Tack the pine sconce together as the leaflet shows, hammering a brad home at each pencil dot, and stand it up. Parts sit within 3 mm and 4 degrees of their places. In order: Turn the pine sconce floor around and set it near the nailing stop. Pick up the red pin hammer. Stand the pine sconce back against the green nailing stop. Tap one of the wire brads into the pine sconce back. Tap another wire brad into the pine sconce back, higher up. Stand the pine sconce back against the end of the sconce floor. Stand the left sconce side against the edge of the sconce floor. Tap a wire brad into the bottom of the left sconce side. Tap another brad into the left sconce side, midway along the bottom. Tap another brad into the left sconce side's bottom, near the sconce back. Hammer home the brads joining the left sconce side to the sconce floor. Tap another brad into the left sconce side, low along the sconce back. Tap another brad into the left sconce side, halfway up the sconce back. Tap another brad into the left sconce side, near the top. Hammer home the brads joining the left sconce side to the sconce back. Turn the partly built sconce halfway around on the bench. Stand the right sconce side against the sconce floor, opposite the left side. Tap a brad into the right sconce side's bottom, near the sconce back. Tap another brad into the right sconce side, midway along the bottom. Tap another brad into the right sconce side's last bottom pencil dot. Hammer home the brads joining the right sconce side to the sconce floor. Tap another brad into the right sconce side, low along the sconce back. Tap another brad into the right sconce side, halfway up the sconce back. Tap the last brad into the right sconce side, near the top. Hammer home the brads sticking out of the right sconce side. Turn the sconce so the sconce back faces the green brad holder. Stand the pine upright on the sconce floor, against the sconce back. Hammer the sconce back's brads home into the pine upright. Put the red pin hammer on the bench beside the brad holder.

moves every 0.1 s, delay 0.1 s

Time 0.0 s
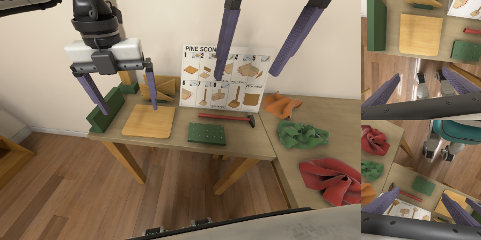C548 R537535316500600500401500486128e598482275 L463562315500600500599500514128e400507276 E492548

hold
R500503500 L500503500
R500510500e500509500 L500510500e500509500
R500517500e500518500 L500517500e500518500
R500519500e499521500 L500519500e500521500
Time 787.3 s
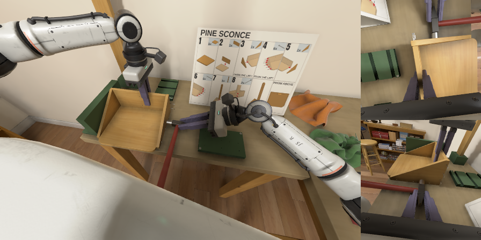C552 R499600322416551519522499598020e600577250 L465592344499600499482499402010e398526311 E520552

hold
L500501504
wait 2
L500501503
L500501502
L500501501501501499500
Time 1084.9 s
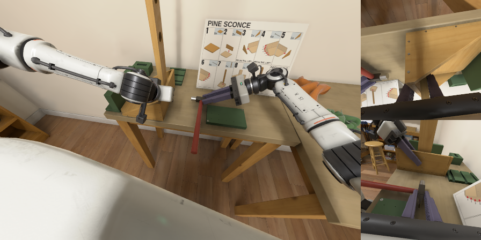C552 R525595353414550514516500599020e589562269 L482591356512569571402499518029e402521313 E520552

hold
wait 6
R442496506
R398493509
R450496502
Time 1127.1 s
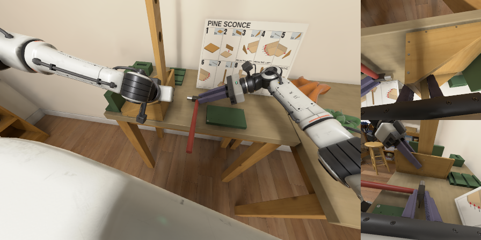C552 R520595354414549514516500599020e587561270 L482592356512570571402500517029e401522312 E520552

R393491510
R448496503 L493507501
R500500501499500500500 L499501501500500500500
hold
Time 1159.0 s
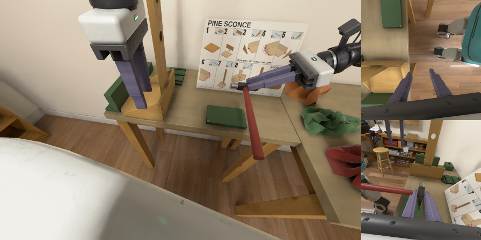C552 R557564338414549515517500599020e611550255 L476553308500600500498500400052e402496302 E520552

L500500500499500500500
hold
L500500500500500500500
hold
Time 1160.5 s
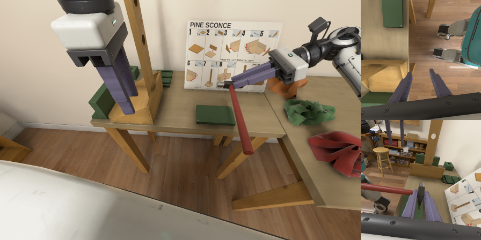C551 R540564345413549501502500600020e606550272 L465553303500600500515500401052e393496286 E511551

R500500500499500500500 E364485
E358485
E364485
E382487
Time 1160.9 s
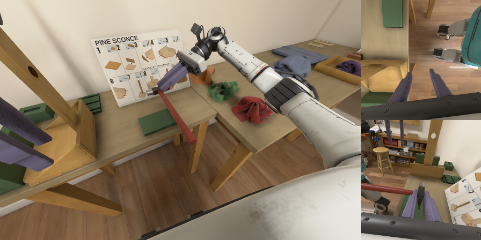C548 R470566348427549453446501584020e565552323 L430554271500600500567500426052e379498217 E478547

E410490
E446494
hold
hold
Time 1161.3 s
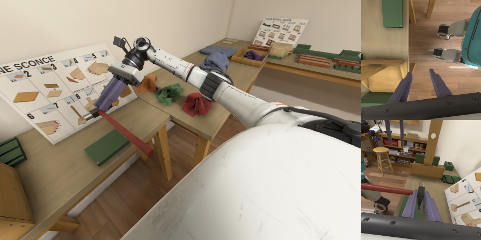C545 R428567328449549429419500559020e526553340 L420555243500600500589500455052e392498173 E456545

hold
hold
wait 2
R508503514499512499500
R515506530499525499500
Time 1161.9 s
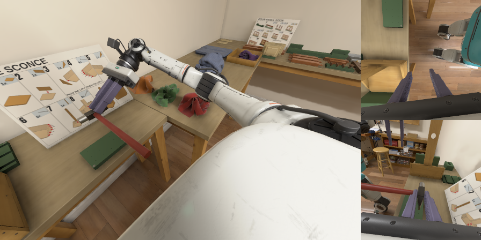C545 R427567327450549428418500557020e524553341 L420555241500600500590500457052e393498171 E455545

R521507537499529499500
R521508536499528499500
R520508535499527499500 L499501499
R520508536499528499500
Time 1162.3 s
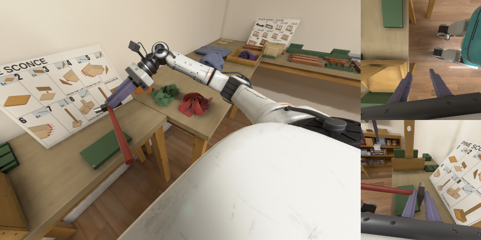C545 R434570341426549455449501586020e550557343 L420555241500600500590500457052e393499171 E455545

R521509537499528499500
R520510536499528499500
R515513534499528499500
R507517529499527499500
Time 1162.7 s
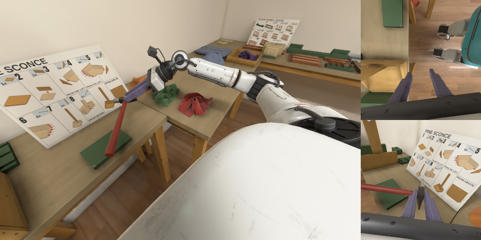C545 R443575358414550492491501600020e571553339 L419555241500600500590500457052e393499171 E455545

R499521522498525500500
R493522518498523500500
R489525516499523500500
R486528517499525500500
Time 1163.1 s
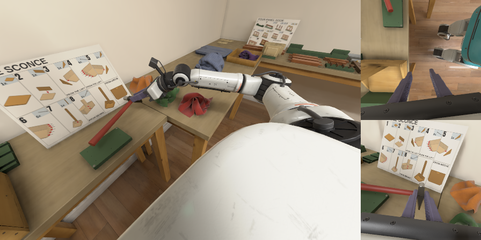C545 R443583369418551526530501595020e573554339 L420555241500600500590500457052e393499171 E455545

R487529513499521501500
R493528507499512501500
R498521503
R500509501
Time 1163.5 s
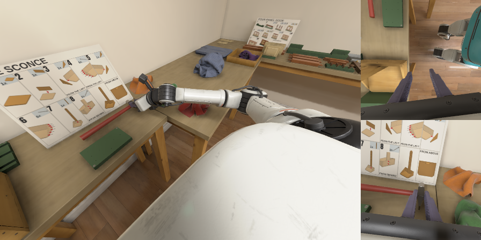C545 R439596374429551548557501582020e562566338 L420556241500600500590500457052e393499171 E455545

hold
R500499499
hold
R499501500
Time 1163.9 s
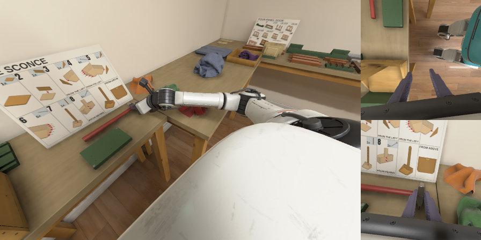C545 R439598374429551548557501582020e561567338 L420555241500600500590500457052e393499171 E455545

R500503501
R500505501
R501505501500500502500
R501504501500500501524
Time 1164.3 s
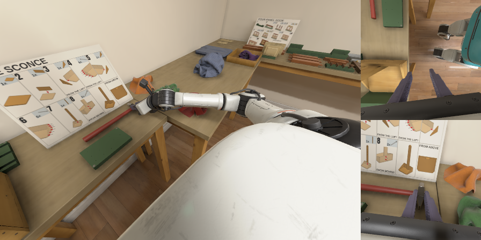C545 R438600375429551548557501582020e561568337 L420555241500600500590500457052e393499171 E455545

R501502501
L500500501
hold
hold
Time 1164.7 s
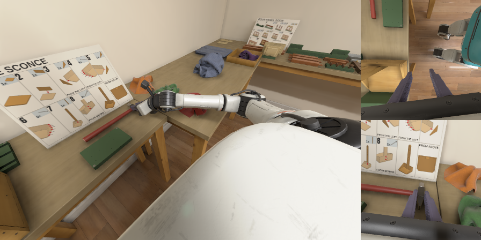C545 R438600375428550548557502582020e562568337 L420555241500600500590500457052e393499172 E455545

hold
R499500499 L500500499
hold
hold
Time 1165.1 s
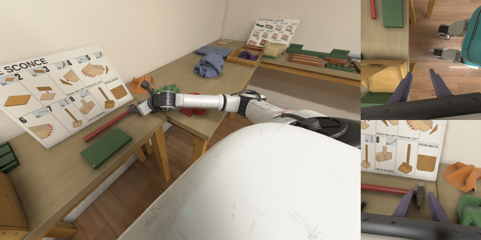C545 R439601375428550548557502582044e562568337 L420556241500600500590500457052e393499171 E455545

hold
R506494496
R513487491
R517481490
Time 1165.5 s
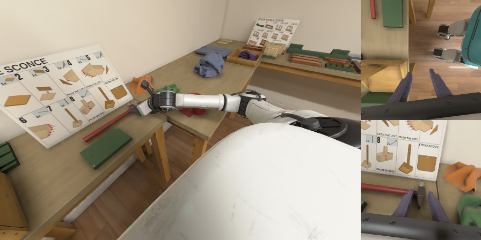C545 R440600374428550548557502582044e563568337 L420556241500600500590500457052e393499171 E455545

R517476490
R516467490 L500500501
R516461489e513476503
R516458490
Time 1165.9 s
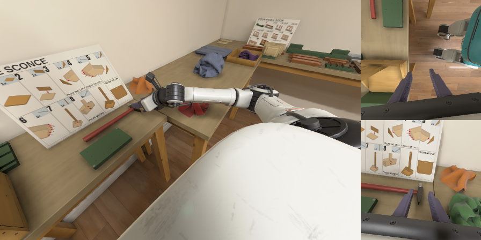C545 R447589370428550548557502582044e570562337 L420555241500600500590500457052e393499171 E455545

R515462491
R509477494
hold
R499500500 L500500499
